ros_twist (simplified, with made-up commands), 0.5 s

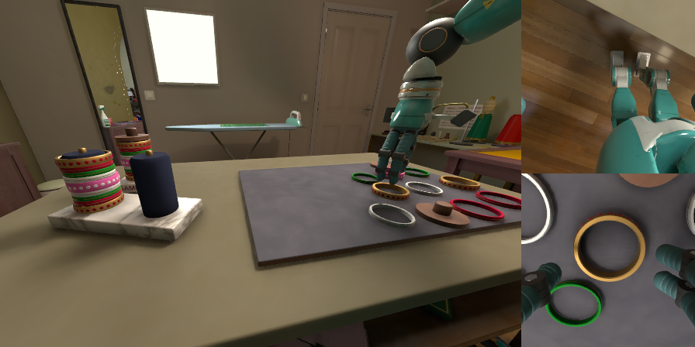R 315 -504 64, 1 0 -100, -8 100 0, 72, tips 0 -45 146, 12 44 147, -12 44 146. L 328 179 304, 0 0 -100, 0 -100 0, 126, tips 0 75 145, 12 -74 147, -12 -74 147. Base. Head -34 20. Camera 181 -52 192, 78 -53 -34, -56 -83 0

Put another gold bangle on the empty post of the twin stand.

right_twist: {linear: {x: -0.001, y: -0.001, z: -0.051}, angular: {x: 0.00, y: 0.00, z: 0.00}}
right_gripper: {position: 0.073}
right_thumb: {thumb_x: 0.000, thumb_y: 0.000, thumb_z: 0.000}
right_index: {index_x: 0.000, index_y: 0.000, index_z: 0.000}
right_middle: {middle_x: 0.000, middle_y: 0.000, middle_z: 0.000}
left_twist: {linear: {x: 0.000, y: 0.000, z: 0.000}, angular: {x: 0.00, y: 0.00, z: 0.00}}
left_gripper: {position: 0.126}
left_thumb: {thumb_x: 0.000, thumb_y: 0.000, thumb_z: 0.000}
left_index: {index_x: 0.000, index_y: 0.000, index_z: 0.000}
left_middle: {middle_x: 0.000, middle_y: 0.000, middle_z: 0.000}
cmd_vel: {linear: {x: 0.000, y: 0.000}, angular: {z: 0.000}}
head: {pan: 0.00, tilt: 0.00}
